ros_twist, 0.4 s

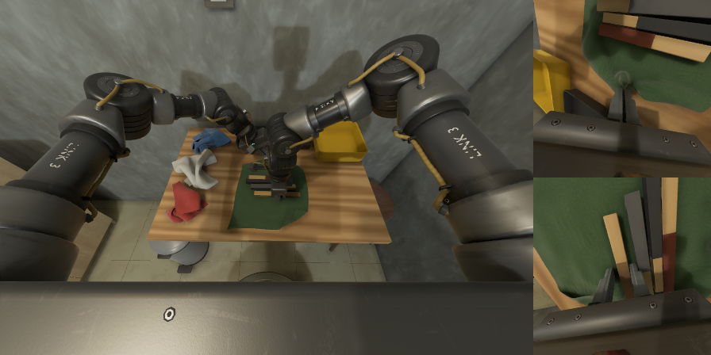R 455 -38 19, 0 0 -100, 100 -3 0, 28. L 618 -7 45, -1 -53 -85, 1 85 -53, 2. Base. Head 0 55. Camera 122 0 601, 57 0 -82, 0 -100 0

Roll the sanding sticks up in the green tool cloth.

right_twist: {linear: {x: 0.000, y: 0.000, z: 0.000}, angular: {x: 0.00, y: 0.00, z: 0.00}}
right_gripper: {position: 0.000}
left_twist: {linear: {x: 0.000, y: 0.000, z: 0.000}, angular: {x: 0.00, y: 0.00, z: 0.00}}
left_gripper: {position: 0.003}
cmd_vel: {linear: {x: 0.000, y: 0.000}, angular: {z: 0.000}}
head: {pan: 0.00, tilt: 0.00}
